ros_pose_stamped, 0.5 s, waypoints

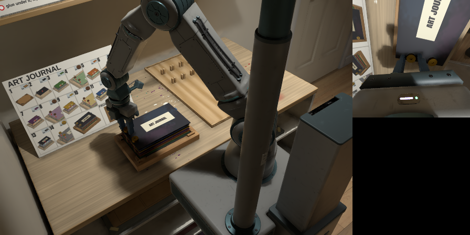R 448 220 100, -1 -1 -100, -95 -30 1, 33. Base. Camera -355 493 863, 64 -39 -66, -56 -83 -5
pose: {position: {x: 0.4481, y: 0.2195, z: 0.0999}, orientation: {x: 0.808, y: -0.590, z: 0.000, w: 0.006}}
gripper: {position: 0.0333}
base: {forward: 0.0000, left: 0.0000, turn_left: 0.000}

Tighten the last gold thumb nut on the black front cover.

pose: {position: {x: 0.4489, y: 0.2193, z: 0.1010}, orientation: {x: 0.994, y: -0.105, z: -0.001, w: 0.002}}
